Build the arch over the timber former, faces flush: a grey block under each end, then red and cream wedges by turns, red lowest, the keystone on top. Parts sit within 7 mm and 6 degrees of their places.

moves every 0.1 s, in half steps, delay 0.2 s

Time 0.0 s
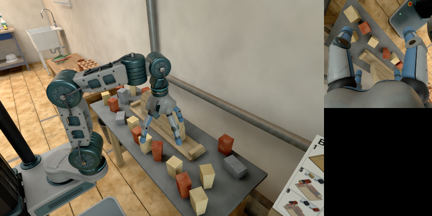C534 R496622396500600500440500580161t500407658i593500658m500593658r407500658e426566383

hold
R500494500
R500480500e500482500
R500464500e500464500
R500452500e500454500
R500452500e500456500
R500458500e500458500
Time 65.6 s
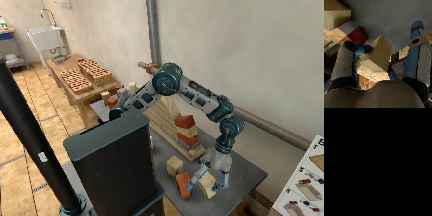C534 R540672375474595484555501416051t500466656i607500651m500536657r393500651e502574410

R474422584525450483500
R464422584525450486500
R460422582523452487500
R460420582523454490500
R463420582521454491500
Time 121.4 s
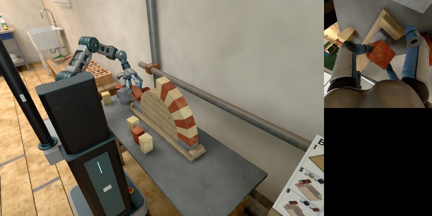C534 R446668562537575445583500555051t500465656i597500656m500535657r402500656e384581561

R490516485
R493506495
hold
hold
R498498501499500498500
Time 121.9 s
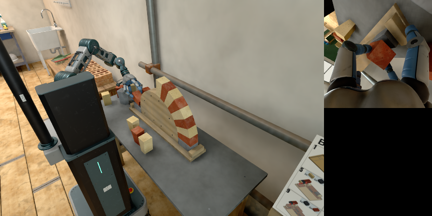C534 R445672558542571443580500560051t500465656i597500656m500535657r402500656e382583562

hold
hold
R503506495496500495500
R507516489494500492500
R507522489494500492500
R502522493496500495500e500526510
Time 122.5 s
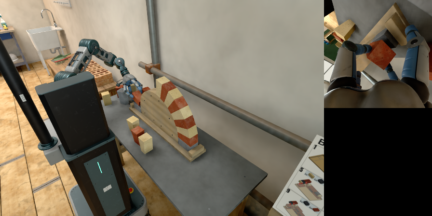C534 R446674557544569442580500560051t500465656i597500656m500535657r402500656e383586564

R500520497
R499514498
R500506500
R500504500
hold
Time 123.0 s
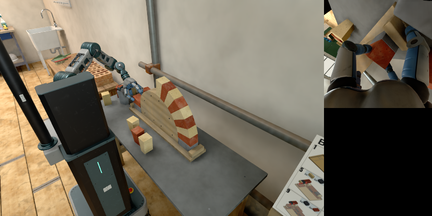C534 R447678556546566440580498560051t500465656i597500656m500535657r402500656e383590565

hold
Rt500515495m500475489
R500502500t500501500m500501500
R497496502t500498500m500502500
R495486507502500503500t500496500m500504500
R492464516508504504500t500489500i508500496m500510500r492500496
R490446526516510508500t500481501i514500492m500517500r485500492
R488448530530520515500t500487501i515500491m500513500r485500491
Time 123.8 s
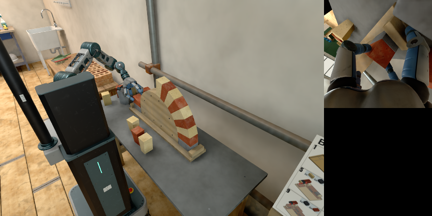C534 R446677557545566441580499560057t500462656i597500656m500538657r402500656e382589565

R487462528542524521500i514500491r486500490
R474478525548520523500i511500493r487500490
R453488524548514523500i509500494
R427492524547506524500i508500494r494500495
R412492523544498524500r497500497
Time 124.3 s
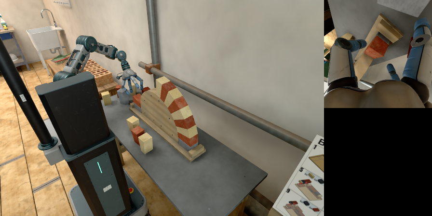C534 R440667565525588461589495545088t500447657i618500644m500553657r381500642e380573550

R400492522543496525500r498500498
R396494523543496525500
R399496523545498525500i501500499
R399498523548500526500
R398504522551502529500
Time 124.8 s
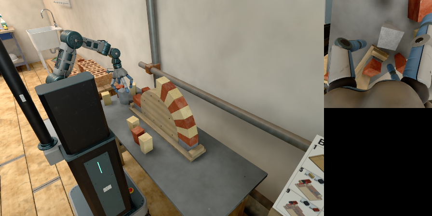C534 R419666571508599493590496544088t500447657i623500639m500553657r377500638e369564534

R396514523551504529500
R400522522544504527500
R408528521534502521500
R431526516521500514500
R455520510511500507500
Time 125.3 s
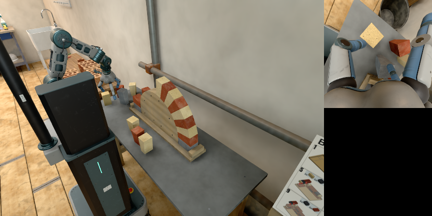C534 R392668578486593534591498542088t500447657i624500638m500553657r376500638e364559521

R478510504
R493504501
hold
R500500500
hold
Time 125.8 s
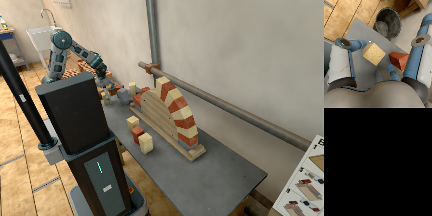C534 R381672581481588543591500541088t500447657i624500638m500553657r376500638e364560521

hold
R500522500
R498546501e524524517
R497558500e529530521
R499554498
R499542498
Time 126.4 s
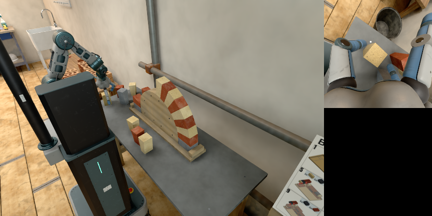C534 R381678581481588543591500541088t500447657i624500638m500553657r376500638e368564524

R500530500
R500514500
R500504500
hold
hold
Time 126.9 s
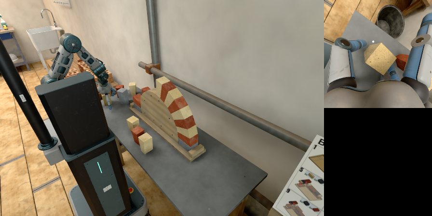C534 R381686581481588543591500541088t500447657i624500638m500553657r376500638e372567527

Rt500506500m500494500
Rt500512500m500488500
Rt500512500
Rt500512500m500489500
Rt500512500m500489500
Rt500505500m500490500
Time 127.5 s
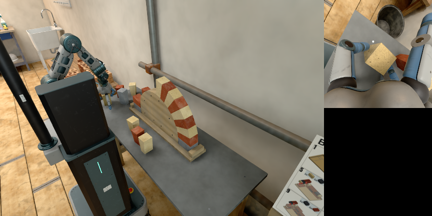C534 R381686581481588543591500541063t500460657i624500638m500542657r376500638e372567527

Rt500499500m500496500
Rt500511495i499500501m500484494r502500502
Rt500524490i496500504m500468485r505500504
Rt500533484i493500506m500456474r507500506
Rt500531485i493500506r507500505
R502490499t500531485i493500506m500456474r507500505
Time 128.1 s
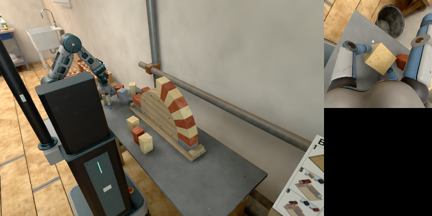C534 R381686581481588543591500541052t500465657i623500639m500536657r378500640e372567527

R506478495497498500500i493500505r507500505
R518452484491496495500i493500505r507500505
R532430473480496488500t500530485i494500504r507500505
R551416458468494482500i493500504r507500504
R569416449459492476500i494500504r507500504
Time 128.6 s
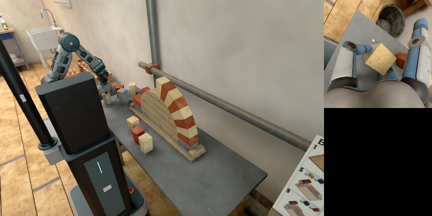C534 R384680579483591538590499543051t500466656i611500648m500536657r389500648e366562523

R586428448453492473500i494500504r507500504
R595440453453492473500i495500503
R599448458455494475500i498500501r505500503
R602452461459496476500m500455473r505500502
R600458465463498478500
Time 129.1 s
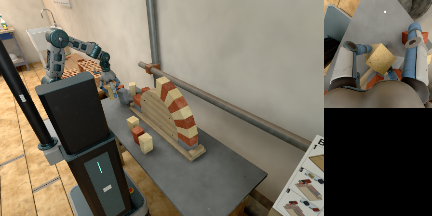C534 R404663565502600502587497550051t500466656i603500654m500536657r399500654e360558523

R591464470467498480500i499500500r502500501
R568474477475498484500
R542484485483498488500i498500501
R519490492t500530486i496500502
hold
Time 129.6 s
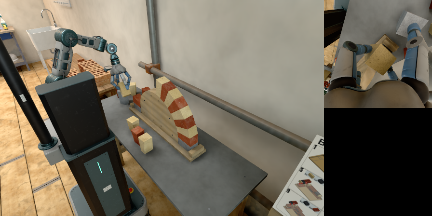C534 R426654557518595475585498553051t500466656i602500654m500536657r402500656e367561533

hold
R499498498499500498500
hold
R502496499
R506496498496500498500
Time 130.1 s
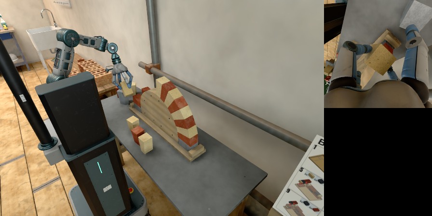C534 R428653556520594473585497553051t500466656i598500656m500536657r402500656e367562534

R515494496493500495500
R522494496489498493500
R531494491485498491500
R537498492479496489500
R542504492473496485500
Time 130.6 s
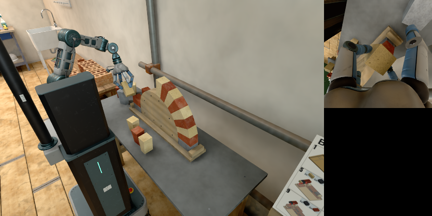C534 R432653555524592468584497554051t500466656i598500656m500536657r403500656e370563538

R542512495471496482500
R540520496470494481500
R537526499471494482500
R531530501477494487500
R527532502485496491500
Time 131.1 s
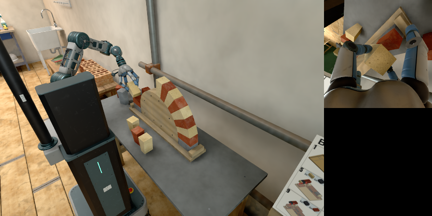C534 R443656553537577449582499558051t500466656i598500656m500536657r403500656e377573552

R520526502492498493500
R510516503
R507514499
R505518491499500498500
R506522488
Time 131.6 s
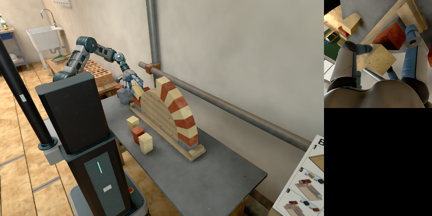C534 R449663554543570442580500560051t500466656i598500656m500536657r403500656e382580558

R502524493
R500520497
R498516501
R498510501
hold
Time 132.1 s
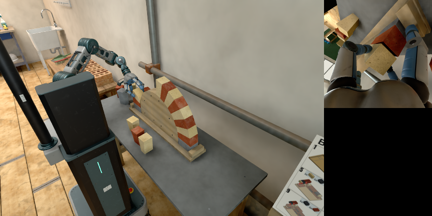C534 R450669552543569442580500559051t500466656i598500656m500536657r403500656e383582559

hold
Rt500515494m500475489
R500502500t500501500m500501500
R500490500t500498500m500502500e492500493
R500472503504500502500t500496500m500504500e490488487
R495446509516502510500t500489500i507500496m500510500r492500496
R492430516529504521500t500481500i515500491m500516500r485500492
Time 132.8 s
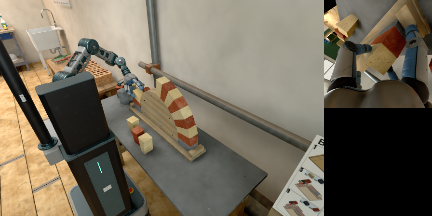C534 R450668552543569442580500559055t500464657i598500656m500538657r403500656e382582559

R494438525539506528500t500485501i520500487m500513500r485500491
R497458532546506533500t500493500i516500489m500507500r486500490
R512482539549506533500t500499500i512500491r487500490
R525500539547504531500i507500494r490500492
R532516538543504530500i505500496
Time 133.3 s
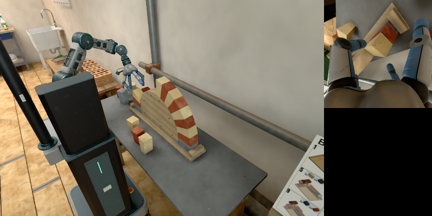C534 R448655559524591466583499556088t500446657i618500644m500553657r385500646e383568543

R535526538541504526500r496500497
R537534534540502525500
R537538532540502525500
R535542531543504525500
R531542534545506525500
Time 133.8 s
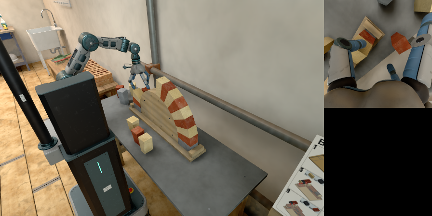C534 R455660569503600496585499553088t500447657i624500638m500553657r376500638e395570537

R528540536547506527500
R526538536547506527500
R521530530536506520500
R514520522523504513500
R505510513
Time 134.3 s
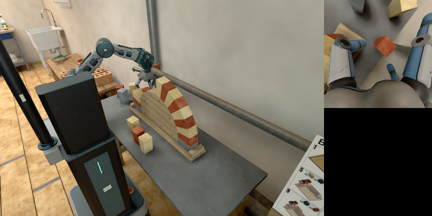C534 R463671580481592535587500549088t500447657i624500638m500553657r376500638e423581528

hold
R500502500503500500500
R499500498
hold
R497512505
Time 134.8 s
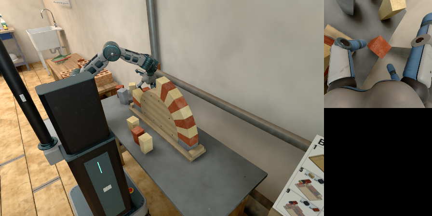C534 R465672582478588541588500548088t500447657i624500638m500553657r376500638e426583528

R490532516
R484548525
R484554528
R487548523
R492536516
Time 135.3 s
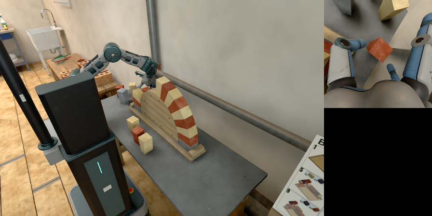C534 R463678585478588542588500548088t500447657i624500638m500553657r376500638e426586530

R493522511
hold
R498502501
hold
hold
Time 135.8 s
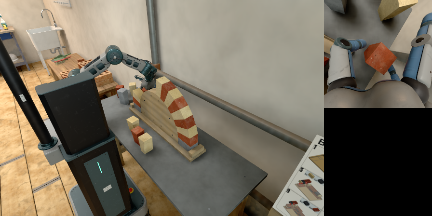C534 R461687589478588542588500548088t500447657i624500638m500553657r376500638e427590533

Rt500512500m500488500
hold
Rt500512500m500488500
Rt500511500m500488500
Rt500502500m500498500
Rt500508498i499500501m500486496r501500501
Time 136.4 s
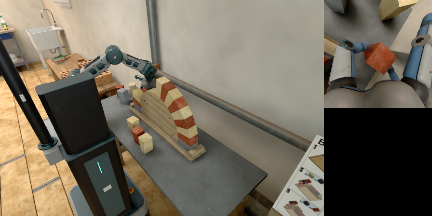C534 R461686589478588542588500548066t500458657i624500638m500543658r376500638e427590533

Rt500518493i496500504m500471488r504500504
Rt500530487i493500506m500456476r507500506
R499494498t500530486i493500506m500455474r507500506
R500486497i493500506r507500506
R502468493493498495500t500529486i493500505r507500505
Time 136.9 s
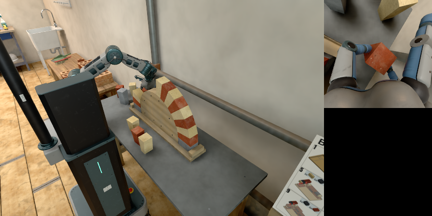C534 R461687589478588542588500548051t500465656i619500642m500535657r381500642e426590533

R505446483483496488500i493500505r507500505
R507428469472494481500i494500504r506500504
R510420457463492476500i493500504r507500504
R507420451458492472500
R504424454461492472500i494500503r506500504e415468521
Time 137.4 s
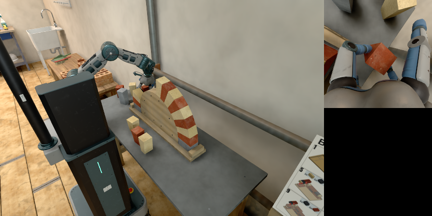C534 R462676584486595528586498551051t500465656i610500649m500535657r390500649e416580535

R503426455463494476500i494500503r506500504
R503430455466494476500i493500503
R501434456469494476500i494500503r501500500
R500436457469494476500
R498444456469496476500
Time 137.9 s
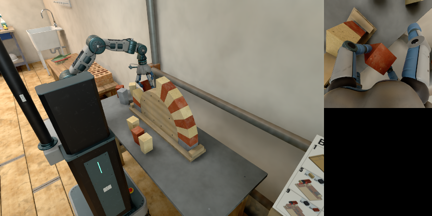C534 R464659572505600499582496556051t500465656i601500654m500535657r398500654e401574538

R495458458469496476500r502500501
R491472466472498481500m500455473r504500502
R488482479480500488500
R493492488489502493500
R497496492495500497500
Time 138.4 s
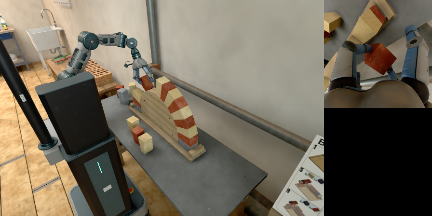C534 R463647561526593475579495561051t500465656i597500656m500535657r400500655e390569543

hold
R500496500497500500500
hold
hold
R493498495498502497500
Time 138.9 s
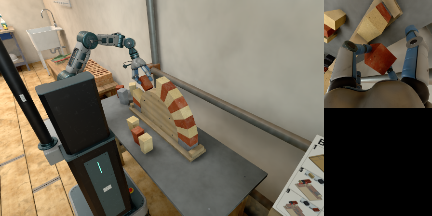C534 R463647559527592471579496561051t500465656i597500656m500535657r401500655e390569544

R490500490493502495500
R476508483484502492500
R465514474476502488500
R456516466476502488500
R454514465481502492500
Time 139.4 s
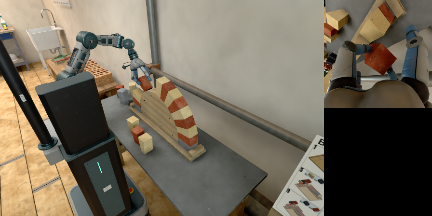C534 R461648557530589466579497561051t500465656i597500656m500535657r401500656e388569545

R467508470489502496500
R481504482
R494510489499500498500
R501518489499500498500
R502524493
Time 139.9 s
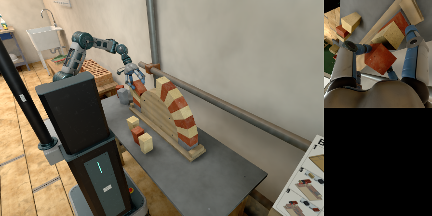C534 R452651549535582454580500560051t500465656i597500656m500535657r401500656e381569546

R499524498
R497518502
R495510504
R497504502
hold
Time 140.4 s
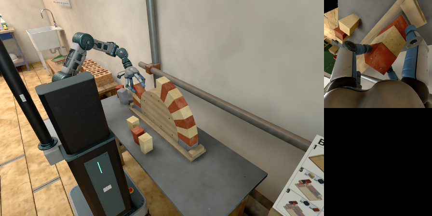C534 R452657548535581454580499560051t500465656i597500656m500535657r401500656e382571546

hold
R498506504t500515495m500475490
R497506505t500501500m500501500
R488502514501498502500t500498500m500502500
R479500529502496503500t500496500m500504500
R465494550510488510500t500489500i508500496m500510500r493500496
R455490566518480516500t500481500i517500490m500517500r485500491
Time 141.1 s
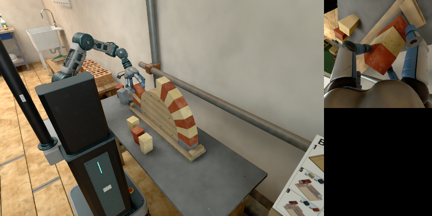C534 R452657549536581454580499560055t500464657i597500656m500538657r401500656e381571547

R457496574525470526500t500486501i518500489m500513500r480500487
R466506580527464532500t500493501i516500489r484500489
R481514586528460536500i511500491r488500491
R489520593527458537500t500501500i508500493r493500494
R493526595522458538500i505500496
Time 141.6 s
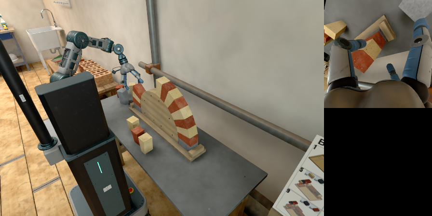C534 R441657567528592474566501575088t500446657i615500645m500552657r384500645e376567543

R490528594520460538500r498500498
R487530591518460539500i502500499
R485528585517458538500
R486528580514458537500
R484530576511460534500
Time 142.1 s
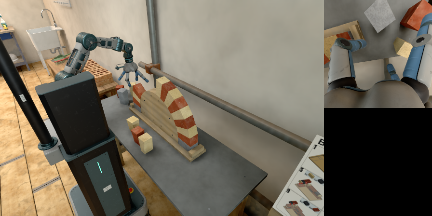C534 R436664594497600498530503595088t500447657i624500638m500553657r377500639e393575548

R483530569509466528500
R482526562506474521500
R487520545505484513500
R492514529503492508500
R495506514
